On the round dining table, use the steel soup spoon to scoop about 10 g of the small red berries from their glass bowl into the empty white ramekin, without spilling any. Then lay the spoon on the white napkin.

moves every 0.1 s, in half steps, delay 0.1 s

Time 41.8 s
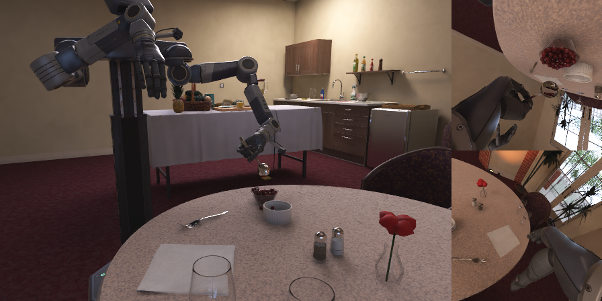C511 R454503461500600500539500408096t515488623i521606624m504606625r487607622l472604602e373486485 L526558519495488401574433505000t521451620i521443623m508467595r489456610l472417609e523481610

L497506501e501504492
Le502504496
hold
hold
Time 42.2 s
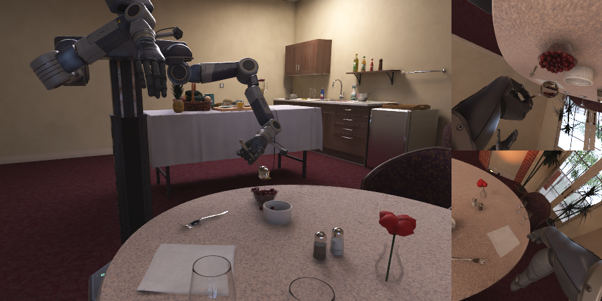C511 R454502461500600500539500408096t515488623i521606624m504606625r487607622l472604602e373486485 L525560519493490401573431502000t521451620i521443623m508467595r489456610l472417609e524482609

hold
hold
hold
L497500497499494497500
L494504493496486494500
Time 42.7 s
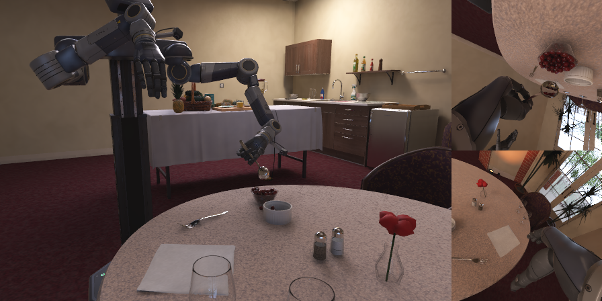C511 R454503461500600500539500408096t515488623i521606624m504606625r487607622l472604602e373486485 L525560519493490401573431502000t521451620i521443623m508467595r489456610l472417609e524482609

L492510488495480491500
L492514484493476491500
L493514482492474488500
L491514481492472488500
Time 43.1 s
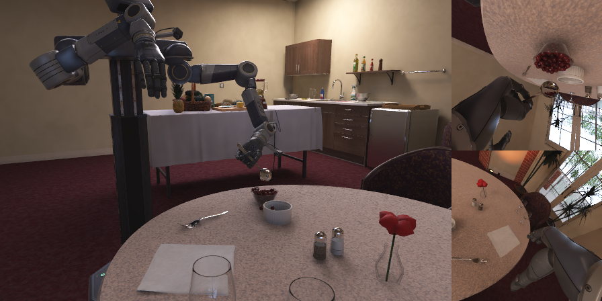C511 R454503461500600500539500408096t515488623i521606624m504606625r487607622l472604602e373486485 L525563516506486401567428515000t521451620i521443623m508467595r489456610l472417609e523486614

L491516481492472488500
L491516481492474488500
L493516482494474489500
L493516482493474491500
